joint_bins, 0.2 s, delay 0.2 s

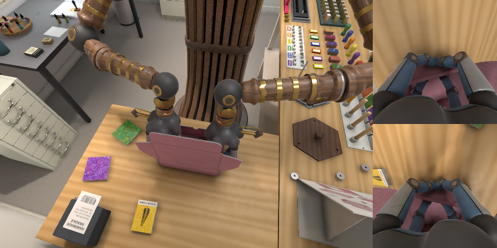R joints 49 49 -108 114 27 -92 -67, 583 -104 34, 31 -8 -95, -68 67 -28, 9, tips 0 -10 175, 9 -1 173, -4 19 169, -14 8 172. L joints 47 61 -116 117 34 -84 -54, 572 131 34, 31 8 -95, 66 70 27, 12, tips 0 14 172, 10 3 171, -3 -18 168, -15 -4 173. Torso joints 432. Base. Camera 863 107 728, -50 -18 -85, -26 96 -5

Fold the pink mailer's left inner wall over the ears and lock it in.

128 128 128 128 128 128 128 0 128 128 128 128 128 128 127 128 128 128 127 128 116 128 128 121 128 116 129 0 128 129 129 128 128 128 125 132 125 129 123 127 128 128 128 128
